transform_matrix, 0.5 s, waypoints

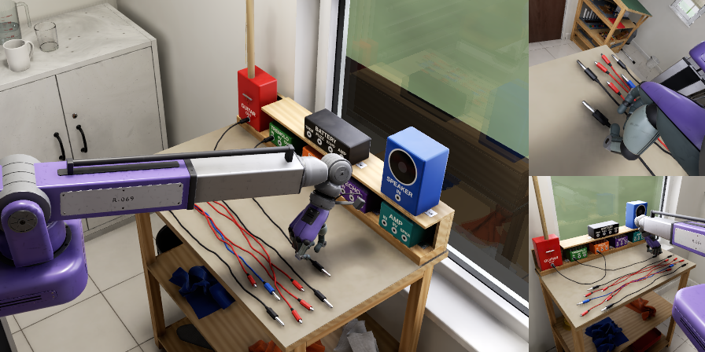R 685 -39 867, 6 -1 -100, -87 -49 -5, 6, tips 17 30 104, 18 66 105, 7 36 87, -9 31 78, -18 32 70. Base. Camera 227 -1182 2053, 22 76 -61, 96 -28 0
matrix: 0.493 -0.868 0.063 0.685 -0.869 -0.495 -0.006 -0.039 0.036 -0.051 -0.998 0.867; gripper: 0.006; thumb: 0.017 0.030 0.104; index: 0.018 0.066 0.105; middle: 0.007 0.036 0.087; ring: -0.009 0.031 0.078; little: -0.018 0.032 0.070
base: 0.000 0.000 0.000

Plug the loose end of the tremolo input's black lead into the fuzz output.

matrix: 0.477 -0.878 0.047 0.691 -0.873 -0.479 -0.095 -0.047 0.106 0.004 -0.994 0.834; thumb: 0.017 0.029 0.104; middle: 0.007 0.036 0.086
